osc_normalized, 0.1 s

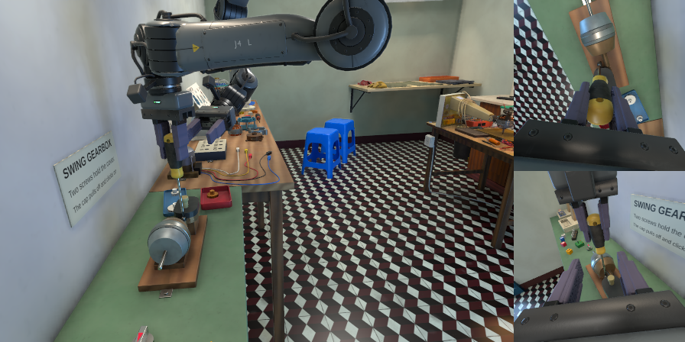R 260 -19 235, 32 91 -26, 94 -33 1, 52. L 295 84 227, -1 0 -100, 89 -45 0, 30. Base. Camera 120 704 409, 1 -94 -35, -100 1 -4

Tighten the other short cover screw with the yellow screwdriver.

[0.000, 0.000, 0.000, 0.000, 0.000, 0.000, -0.11, 0.002, 0.000, 0.002, -0.001, 0.001, 0.279, 0.99, 0.000, 0.000, 0.000]
